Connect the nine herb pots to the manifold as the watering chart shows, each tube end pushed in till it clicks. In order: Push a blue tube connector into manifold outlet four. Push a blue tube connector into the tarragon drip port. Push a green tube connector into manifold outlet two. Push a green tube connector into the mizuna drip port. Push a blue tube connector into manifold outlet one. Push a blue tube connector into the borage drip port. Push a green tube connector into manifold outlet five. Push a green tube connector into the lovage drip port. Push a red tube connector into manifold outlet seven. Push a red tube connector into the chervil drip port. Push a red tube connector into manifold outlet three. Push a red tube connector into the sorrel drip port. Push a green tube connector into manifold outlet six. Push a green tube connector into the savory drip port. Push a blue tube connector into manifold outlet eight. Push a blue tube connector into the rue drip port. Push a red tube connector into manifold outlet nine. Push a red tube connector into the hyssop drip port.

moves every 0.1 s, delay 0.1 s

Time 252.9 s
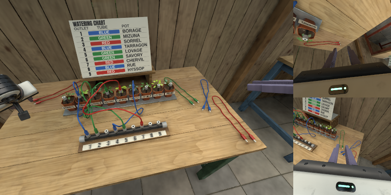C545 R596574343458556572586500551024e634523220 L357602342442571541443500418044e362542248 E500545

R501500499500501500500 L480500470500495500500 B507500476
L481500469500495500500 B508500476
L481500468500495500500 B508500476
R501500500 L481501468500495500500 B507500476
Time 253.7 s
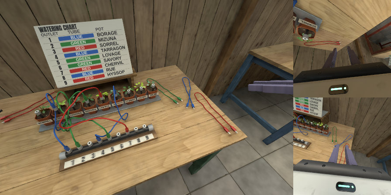C545 R597573342458556572586500550024e634523220 L340601315437570532455500411044e360532225 E500545

R499500501 L485500467500495500500e504490474 B507499478
L486500467500495500500e505491475 B506499478
R499500500 L487500468500496499500e506489475 B506500478
R498500501 L486500470500496499500e507488478 B506500479
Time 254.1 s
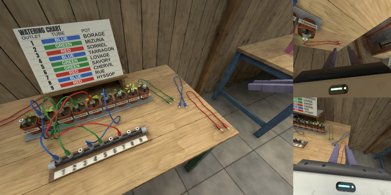C545 R596573343458556572586500550024e634523220 L333601300434570528462501408044e362527213 E500545

R497501501500499500500 L487501470499496500500e507489479 B506500481
R498500502 L489500470499496500500e508490479 B506500482
R499499502 L490499472500496500500 B506500482
R498500501 L491501473500496500500 B505500483
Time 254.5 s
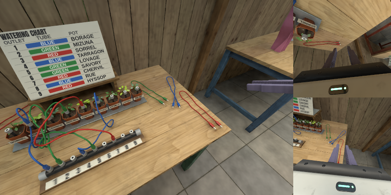C545 R596573343458555572586500551024e634524221 L328601287433571524467500406044e366522203 E500545

R498500501 L492500475500496500500 B505500485
R498501501500499500500 L493500476500496500500 B504500486
R497501502 L493500478500497500500 B504500487
R498500502 L494500480500498500500 B504500488
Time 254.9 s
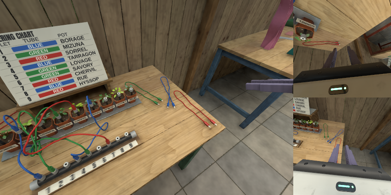C545 R595573344457555571586500552024e635524222 L325601276432571520473501404044e369518196 E500545

R498500502 L495500481500497500500 B503500490
R497500502500499500500 L496500483500497500500 B502500492
R497500502 L496500485500498500500 B502500493
R497499502500499500500 L497500487 B502500494
